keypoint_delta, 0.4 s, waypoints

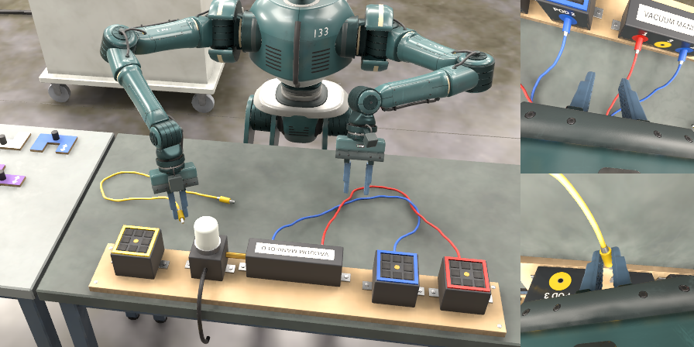R -221 1122 1152, 10 95 -31, 96 -1 29, 14. L 209 1018 1120, -7 89 -46, -99 0 15, 36. Base. Camera 1185, -1 65 76, 100 2 0

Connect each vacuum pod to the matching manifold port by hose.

R452506493479500512454501487 L500500500 B500500500
